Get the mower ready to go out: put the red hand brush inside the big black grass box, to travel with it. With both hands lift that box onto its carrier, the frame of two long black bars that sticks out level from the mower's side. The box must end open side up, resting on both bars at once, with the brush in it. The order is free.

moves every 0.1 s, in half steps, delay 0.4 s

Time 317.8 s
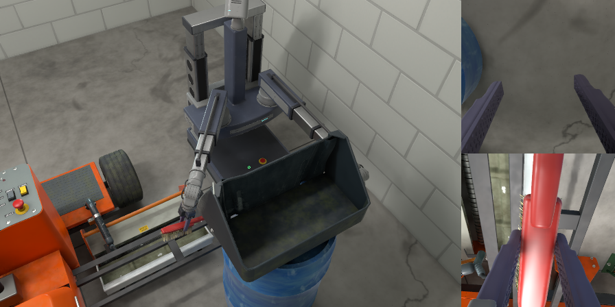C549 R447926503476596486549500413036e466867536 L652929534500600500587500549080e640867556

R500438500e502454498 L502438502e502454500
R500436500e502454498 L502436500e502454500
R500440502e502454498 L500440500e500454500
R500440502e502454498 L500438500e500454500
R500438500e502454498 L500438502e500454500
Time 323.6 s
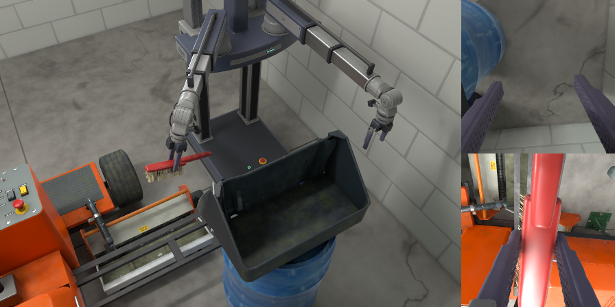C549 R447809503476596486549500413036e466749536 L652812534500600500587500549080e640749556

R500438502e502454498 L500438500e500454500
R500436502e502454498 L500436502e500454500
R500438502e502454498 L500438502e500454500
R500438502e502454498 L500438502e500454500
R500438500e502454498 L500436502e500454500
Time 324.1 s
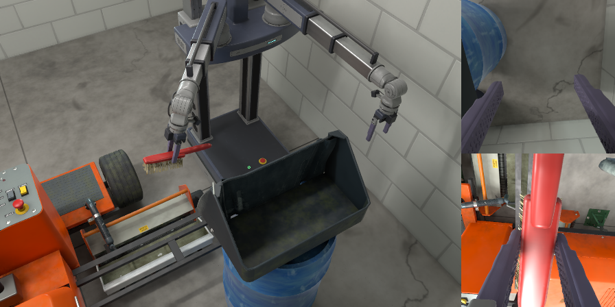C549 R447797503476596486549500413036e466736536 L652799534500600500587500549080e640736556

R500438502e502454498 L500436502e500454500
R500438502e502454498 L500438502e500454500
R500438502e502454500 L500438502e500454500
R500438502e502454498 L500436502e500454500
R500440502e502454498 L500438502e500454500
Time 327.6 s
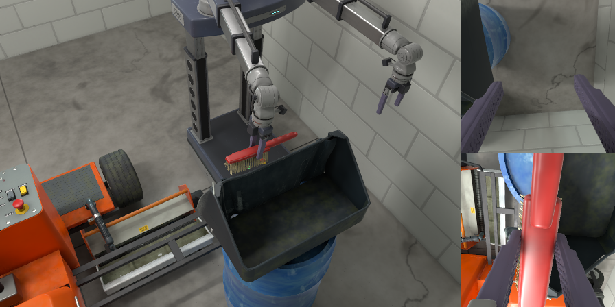C549 R527763478491600496549501413036e526700505 L652763534500600500587500549080e640700556

R603496470501500494500
R585494477501498494500
R562494482
R531494491502500498500
hold
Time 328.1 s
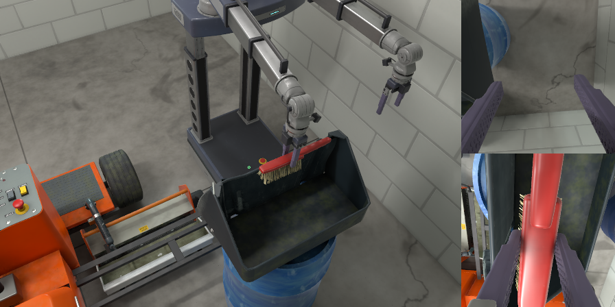C549 R555763469497600499549501413036e548700493 L652763534500600500587500549080e640700556

hold
hold
hold
R500496502 L498498502
R500502502e500508502 L498504502e500508500
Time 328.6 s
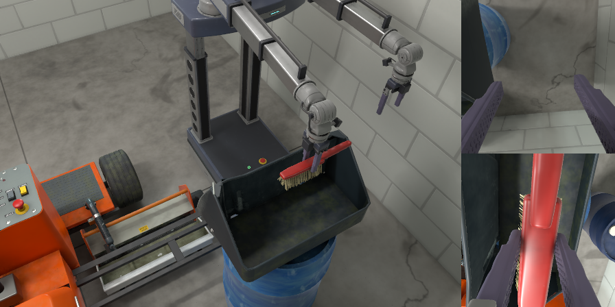C549 R569763465500600501549501413036e559700488 L652763534500600500587500549080e640700556

R500512502e500516502 L498512502e500516500
R498522502e500526502 L500524502e500526500
R498530502e500534502 L500532502e500534500
R498538502e498540502 L500540502e500540500
R498544502e500544502 L498546502e500544500
R500552502e500546502 L498554502e500546500
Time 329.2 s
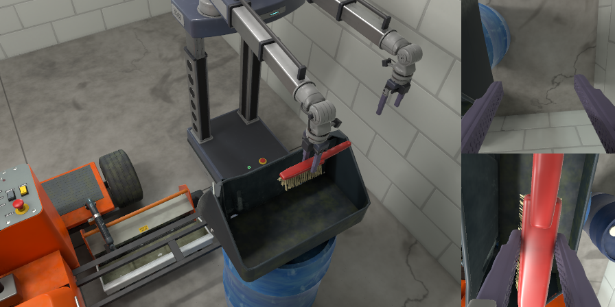C549 R569764465500600500549501413036e559701488 L652764534500600500587500549080e640701556

R500556502e500546502 L498558502e500546500
R501556504e500546502 L498558502e500546500
R499554504e498546502 L499556504e500546500
R498556502e498546502 L499558504e500546500
R498556502e500546500 L500556502e500546500
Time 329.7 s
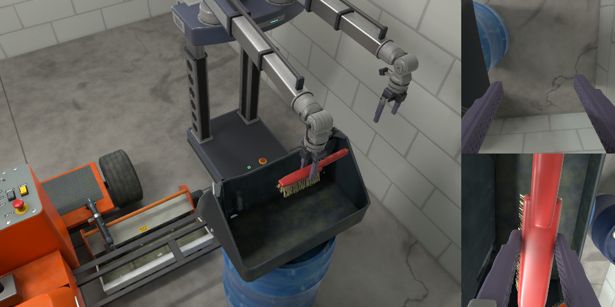C549 R569775465500600500549501413036e559712488 L652775533500600500587500549080e640712556

R498554502e500546502 L500556502e502546500
R498554502e500546502 L500556502e500546500
R500554502e500546502 L498556502e500546500
R500554502e500546502 L498556502e500546500
R500556502e500546502 L498556502e500546500
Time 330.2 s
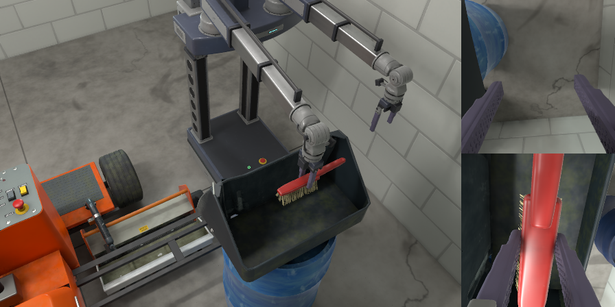C549 R569788465500600500549501413036e559725488 L652788534500600500587500549080e640725556

R498556502e498546502 L500558502e500546500
R498556502e498546502 L500558502e500546500
R498554502e498546502 L498556502e500546500
R498554502e500546502 L498556502e500546500
R498556502e500546502 L498558502e500546500
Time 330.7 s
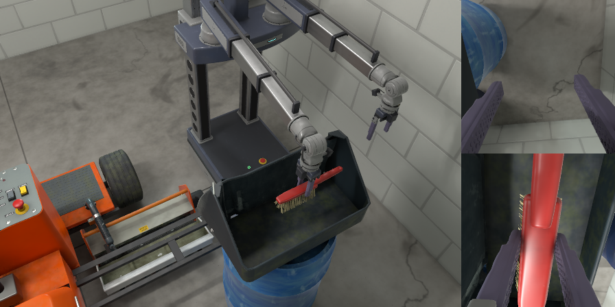C549 R569800465500600500549501413036e559737488 L652800534500600500587500549080e640737556

R500554502e500546502 L500556502e500546500
R500556502e500546502 L500556502e500546500
R500554502e500546502 L500556502e500546500
R498556502e500546502 L498558502e500546500
R498556502e498546502 L498558502e500546500
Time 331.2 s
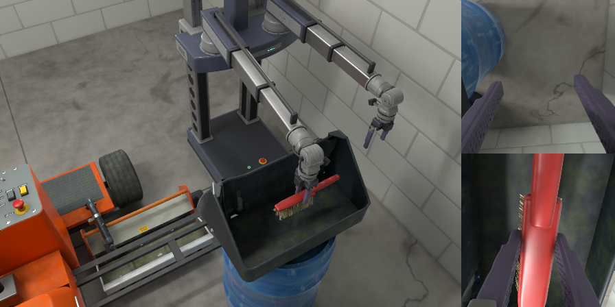C549 R569813465500600500549501413036e559750488 L652812534500600500587500549080e640750556

R498556502e500548502 L498558502e500548500
R500554502e500546502 L500556502e500546500
R500552502e500546502 L500554502e500546500
R500544502e500546502 L500546502e500546500
R498532502e500538502 L498534502e500538500
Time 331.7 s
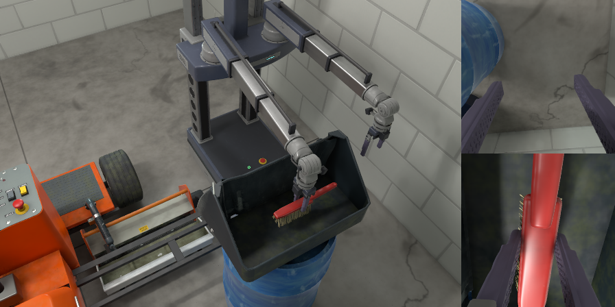C549 R569824465500600500549501413036e559762488 L652824534500600500587500549080e640762556

R498520502e498524502 L498520502e500524500
Re500512502 L498508502e500512500
Le500504500
hold
hold
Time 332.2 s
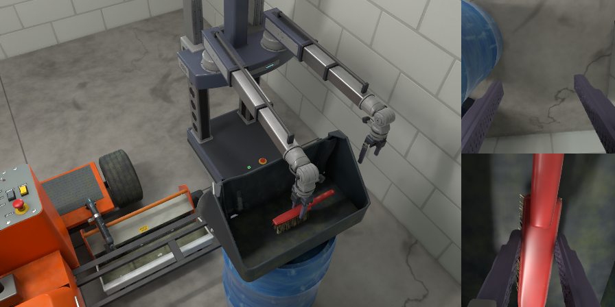C549 R569837465500600500549501413036e559774488 L652837534500600500587500549080e640774556

hold
R500500502498500500540
R500498502498500500540
R500498502500500500540
R498496500500500500540
R498496500500500500540
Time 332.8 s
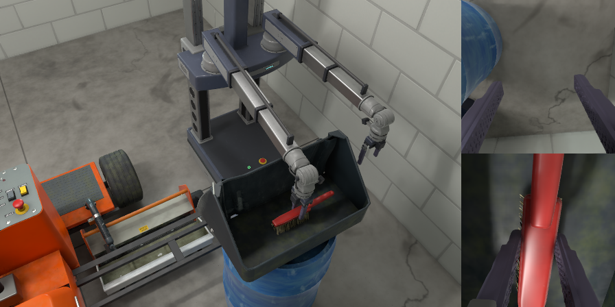C549 R569838465500600500549501413036e559775488 L652838534500600500587500549080e640775556

R498496502500500500538
hold
hold
hold
hold
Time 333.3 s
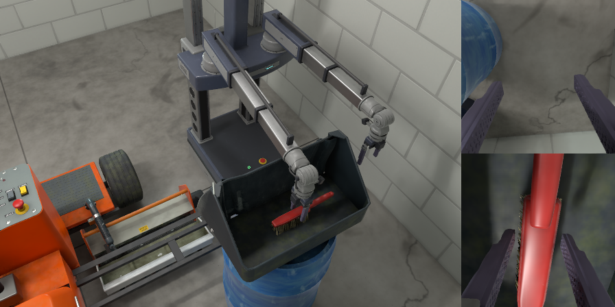C549 R569838465500600500549500413056e559775488 L652838534500600500587500549080e640775556

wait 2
R500494502 L500494502
R500488502e500490500 L500488500e500490500
R500478502e500480500 L500478500e500480500
R500466500e500470500 L498466502e500470500
R500456500e500460500 L498456502e500460502
R498448502e498454500 L498448502e500454500
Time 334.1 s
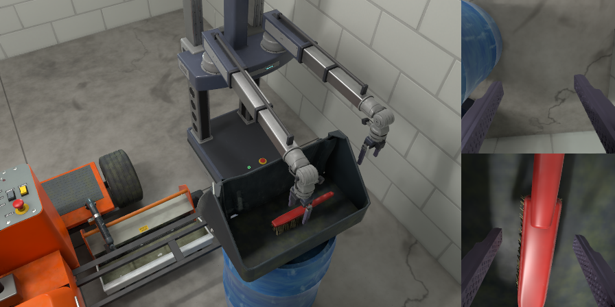C549 R569838465500600500549500413080e559775488 L652838534500600500587500549080e640775556

R498442502e498454502 L500442502e500454500
R498436502e498454500 L500436502e500454500
R500436502e500454500 L500436502e500454500
R500438502e500454500 L498438500e500454500
R500438502e500454500 L498438502e500454500
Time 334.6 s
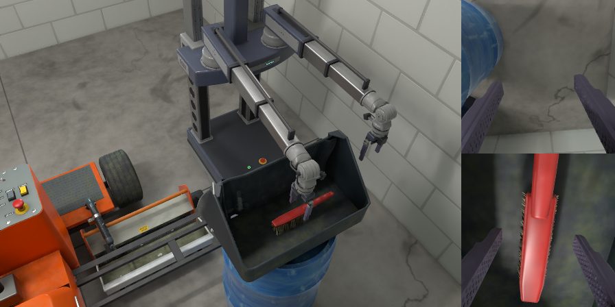C549 R569830465500600500549500413080e559767488 L652830534500600500587500549080e640767556

R498436502e498454500 L498436502e500454500
R498436502e498454500 L500436502e500454500
R498436502e500454500 L500436500e500454500
R500436500e500454500 L500438502e500454500
R500438500e500454500 L498438502e500454500
